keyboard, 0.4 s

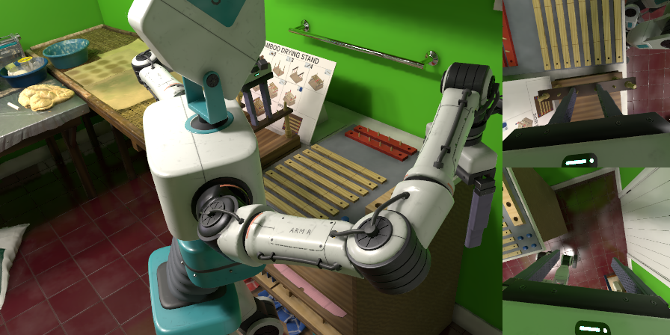R 283 604 670, 0 100 0, 24 0 -97, 128. L -63 752 1390, 9 99 -10, -76 0 -65, 51. Base. Camera 923, -7 56 83, 99 13 0

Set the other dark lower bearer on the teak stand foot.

L> f46 w1 x10
